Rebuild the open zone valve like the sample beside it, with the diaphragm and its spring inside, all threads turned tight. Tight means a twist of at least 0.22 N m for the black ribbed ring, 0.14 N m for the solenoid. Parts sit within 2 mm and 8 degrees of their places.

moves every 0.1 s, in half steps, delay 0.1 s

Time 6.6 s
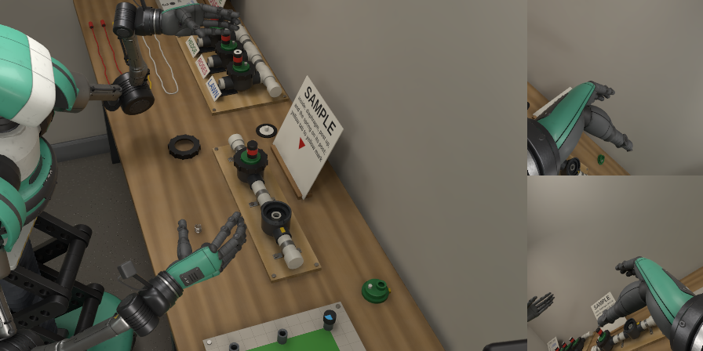C544 R479748477516494599593467483096t515488623i521606624m504606625r487607622l472604602e382810439 L480706591578495437437492423096t515512623i521394624m504394625r487393622l472396602e419786632

hold
B501496504
B504486516
B509472531
B514458545
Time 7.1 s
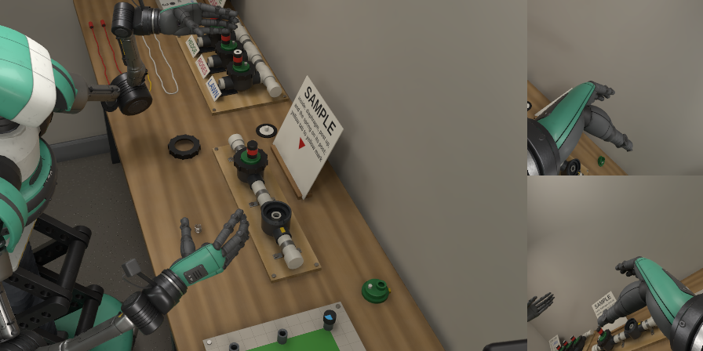C544 R483747478511494599594467488096t515488623i521606624m504606625r487607622l472604602e388810435 L478706593580494441441492420096t515512623i521394624m504394625r487393622l472396602e416786629

B518449555
B520444562
B521443563
B519446560
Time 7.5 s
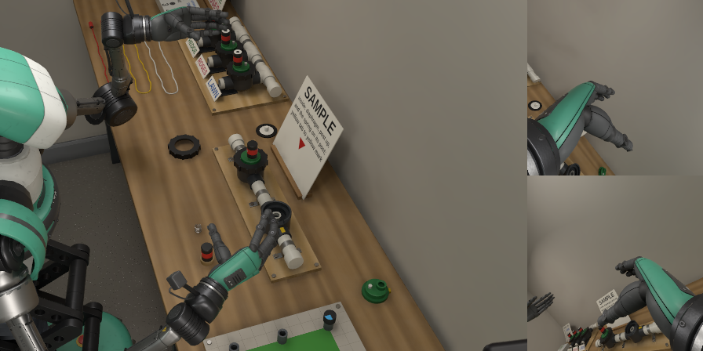C544 R499748477494494600594467504096t515488623i521606624m504606625r487607622l472604602e412810420 L475706589589495456455492411096t515512623i521394624m504394625r487393622l472396602e406786616

B516454552
B513464541
B508476527
B503489512
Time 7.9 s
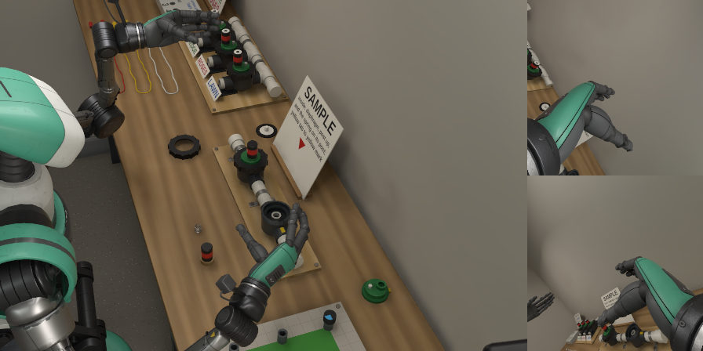C544 R510748479481494598593467516096t515488623i521606624m504606625r487607622l472604602e431810412 L472706587594495467467493406096t515512623i521394624m504394625r487393622l472396602e400786606

hold
hold
hold
hold
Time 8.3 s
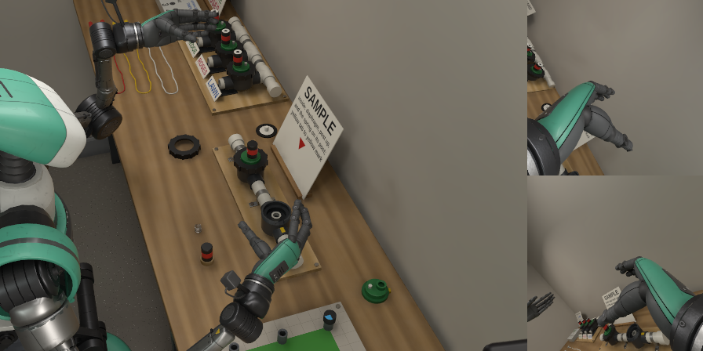C544 R509748481481494598593467516096t515488623i521606624m504606625r487607622l472604602e431810412 L471706589594495468467492406096t515512623i521394624m504394625r487393622l472396602e400786606

hold
hold
hold
hold
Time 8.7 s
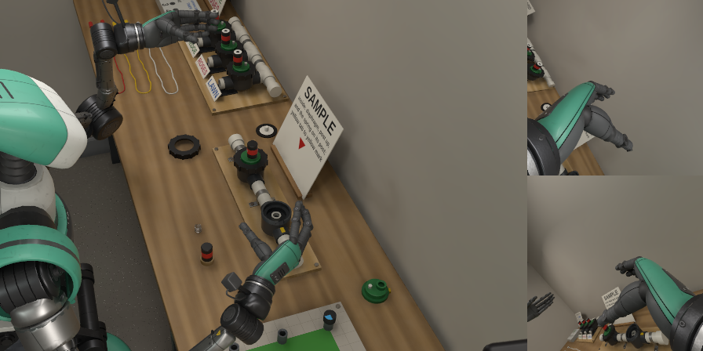C544 R510748480481494598593467516096t515488623i521606624m504606625r487607622l472604602e431810412 L471706588594495468467492406096t515512623i521394624m504394625r487393622l472396602e400786606

hold
hold
R500506500 L502506500e512512491
R502522501e500518492 L502522501e537536473
R504542501500500502500e503536487 L507540502e557558462
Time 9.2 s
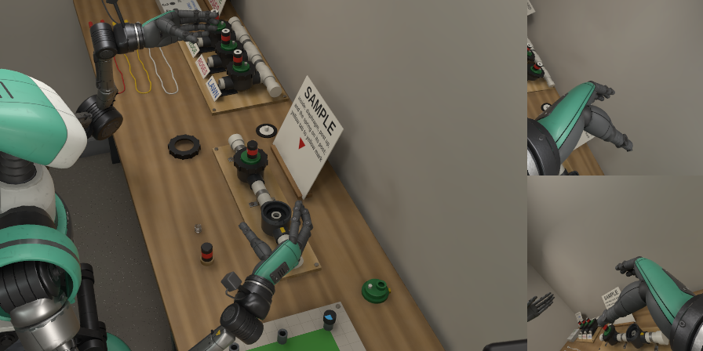C544 R510749480481494598593467516096t515488623i521606624m504606625r487607622l472604602e431811411 L472707588594495468467492406096t515512623i521394624m504394625r487393622l472396602e403790603

R506554501e503548489 L508552500500500502500e562568458
R504556499e502552493 L504554501e560568459
R498546499e502550493 L498546500e557560462
R494536499e506548492 L493534498500500498500e558546468
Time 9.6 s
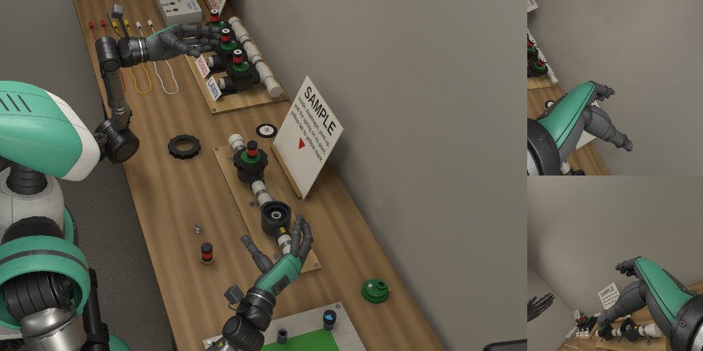C544 R511761480481494598593468516096t515488623i521606624m504606625r487607622l472604602e431822409 L473719589594496467467492406096t515512623i521394624m504394625r487393622l472396602e415805594

R494518499e516542490 L491518498e566526474
R496502499500500498500e515522492 L493502498500500498500e554508475
R498494499e507506496 Le526500481
Re500496500
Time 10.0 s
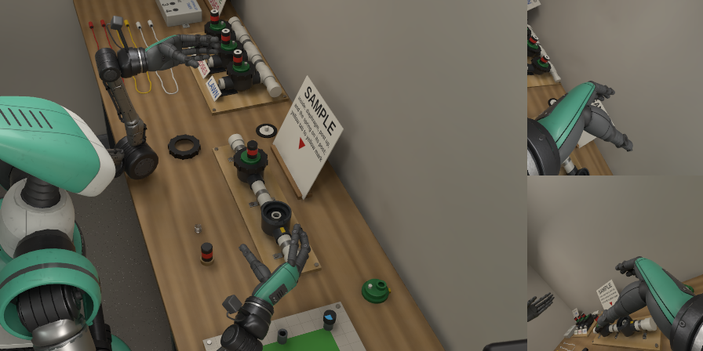C544 R510764480481494598593468516096t515488623i521606624m504606625r487607622l472604602e434827408 L472722588594495467467492406096t515512623i521394624m504394625r487393622l472396602e426807589

L496502501
hold
hold
Li499500500m500508500r500503501
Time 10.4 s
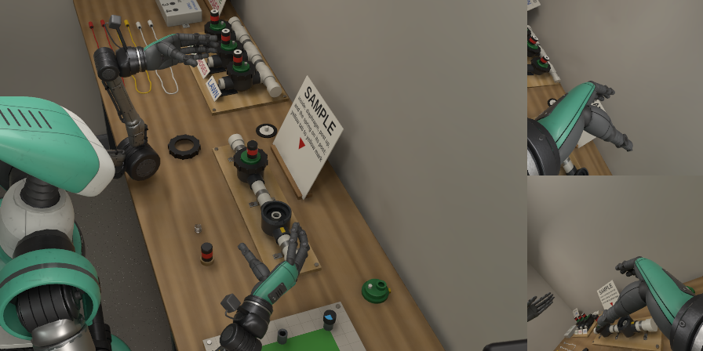C544 R510764480481494598593467516096t515488623i521606624m504606625r487607622l472604602e433827408 L471722588594495467467492406096t515512623i521394624m504394625r487393622l472396602e425807589

Li497500500m500530494r500525500l501510505
Li495500500m501553474r501555484l504540505
Li495500500m502550454r502558458l507562483
Lm502529458r502536448l506551456
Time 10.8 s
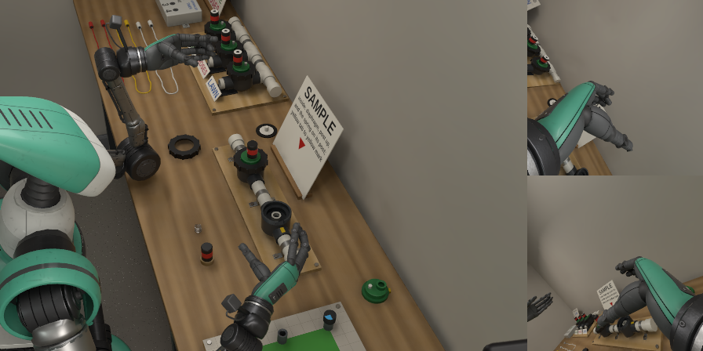C544 R510764480481494598593467516096t515488623i521606624m504606625r487607622l472604602e433827408 L472722588594495467467492406080t515512623i517395624m505439609r488437614l475425610e425807589

Lr501511463l503523457
Ll500502475
Lm500500498l500499494
Lr501500498l501500498
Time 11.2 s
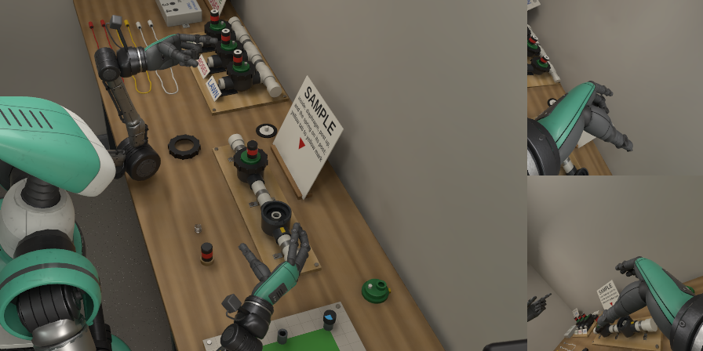C544 R510764480481494598593468516096t515488623i521606624m504606625r487607622l472604602e433827408 L472722588594495467467492406072t515512623i515395624m506457575r490460567l478462562e425807589

Ll501500498
Ll500499497
Ri499500500m500495500r500499500 Ll500500499
Ri497500500m500471496r500482501l500495503 Ll500500499
Ri495500500m501447477r501452490l503467506
Rm502448460r502438461l507440489
